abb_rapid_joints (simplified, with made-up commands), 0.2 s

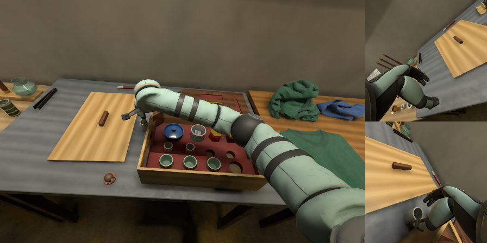R joints 75 31 -53 84 64 -91 80, 634 -40 78, 0 -1 -100, 99 15 0, 46, tips 13 10 104, 18 69 105, 3 69 105. L joints 69 100 -57 118 91 -63 65, 517 360 172, -1 -1 -100, -100 -1 1, 42, tips 12 -12 105, 18 -67 105, 3 -67 105. Torso joints 170. Base. Head -19 35. Camera 192 -27 524, 63 -27 -73, -32 -95 7
T_ROB_R: MoveAbsJ [75.2,31.3,-52.8,84.0,64.4,-90.9,79.7], v10, fine, tool0;
T_ROB_R: g_MoveTo 45.6;
T_ROB_R: Set_thumb [12.8,10.5,104.5];
T_ROB_R: Set_index [17.9,68.6,105.1];
T_ROB_R: Set_middle [3.3,68.7,105.0];
T_ROB_L: MoveAbsJ [68.6,100.1,-56.6,118.4,90.7,-63.1,65.3], v10, fine, tool0;
T_ROB_L: g_MoveTo 42.0;
T_ROB_L: Set_thumb [12.4,-12.1,104.6];
T_ROB_L: Set_index [18.0,-66.8,105.4];
T_ROB_L: Set_middle [3.3,-66.5,104.9];
Set_torso [170.0];
Set_base [0.0,0.0,0.0];
Set_head [-19.1,34.9];

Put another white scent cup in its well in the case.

T_ROB_R: MoveAbsJ [73.6,30.6,-53.6,82.8,61.7,-88.2,78.7], v100, fine, tool0;
T_ROB_R: g_MoveTo 39.6;
T_ROB_R: Set_thumb [12.8,13.5,104.5];
T_ROB_R: Set_index [17.9,66.6,105.1];
T_ROB_R: Set_middle [3.3,66.7,105.0];
T_ROB_L: g_MoveTo 41.9;
T_ROB_L: Set_thumb [12.2,-11.8,104.6];
T_ROB_L: Set_index [18.0,-66.1,105.2];
T_ROB_L: Set_middle [3.3,-66.8,104.7];
Set_head [-19.0,34.9];
